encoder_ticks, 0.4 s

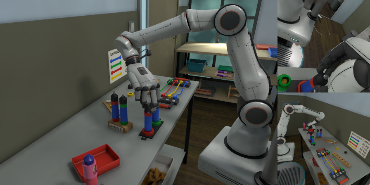R joints -21 17 93 -23 125 170, 430 204 142, 0 -1 -100, -97 25 0, 29, tips 22 41 177, 34 91 179, 8 92 177, -14 62 79, -31 59 72. Torso joints 392. Base. Camera -74 828 567, 61 -68 -41, -75 -66 -1
1811,2240,3111,1781,3472,3981,29,22,41,177,34,91,179,8,92,177,-14,62,79,-31,59,72,392,0,0,2048

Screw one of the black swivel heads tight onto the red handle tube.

1789,2254,3092,1716,3517,3890,42,22,36,177,34,98,178,8,97,177,-14,60,86,-31,58,77,392,0,0,2048
